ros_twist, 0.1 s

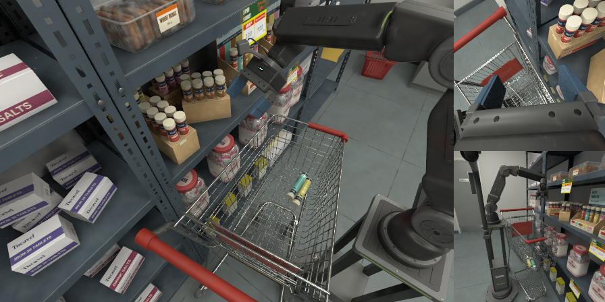R 484 15 1129, 25 73 -64, 94 -33 -1, 94. Camera 215 395 1505, 42 -47 -78, -79 -62 -5

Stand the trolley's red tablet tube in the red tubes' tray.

finished: true
